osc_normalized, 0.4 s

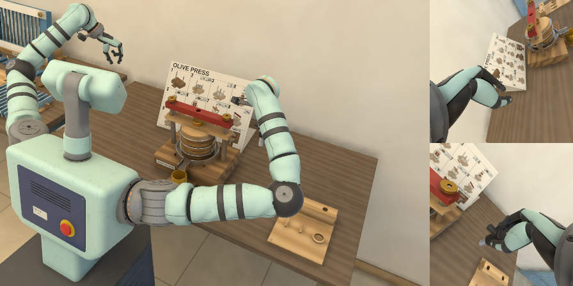R 520 -347 1085, -1 0 -100, 100 -3 -1, 19, tips 13 23 104, 20 53 105, 5 55 105. L 580 302 1118, -1 0 -100, -65 76 1, 6, tips 13 -26 104, 13 -53 105, 6 -36 62. Base. Camera -354 -600 1720, 71 34 -62, 47 -88 5

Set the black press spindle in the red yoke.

[-0.074, 0.537, 0.251, 0.000, 0.000, 0.000, 0.91, 0.000, 0.000, 0.000, 0.000, 0.000, 0.000, 0.000, 0.000, 0.000, 0.000, 0.002, -0.001, 0.000, 0.000, 0.000, 0.83, 0.000, 0.000, 0.000, 0.000, 0.000, 0.000, 0.000, 0.000, 0.000, 0.000, 0.000, 0.000]
